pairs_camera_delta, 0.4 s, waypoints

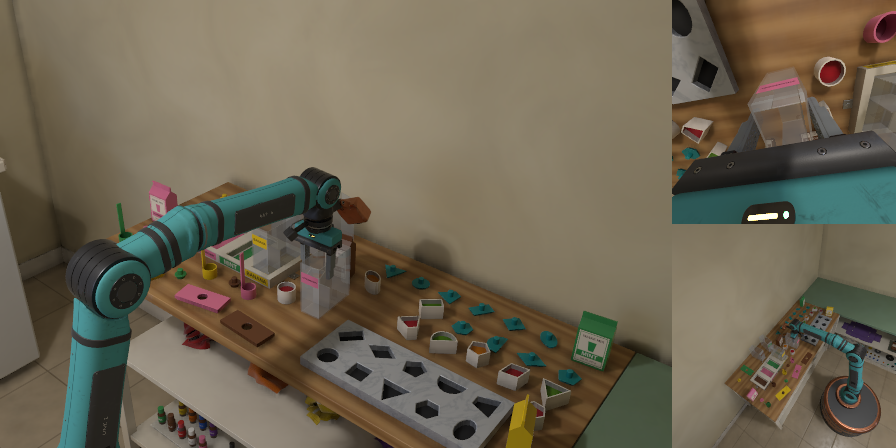R -45 111 1765, -2 87 50, -82 -30 49, 63. Base. Camera 1103, 2 -87 -50

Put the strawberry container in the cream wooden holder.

position x=+0 y=+0 z=+0 rotation rx=+0.1 ry=+0.0 rz=+0.0 grip=-10
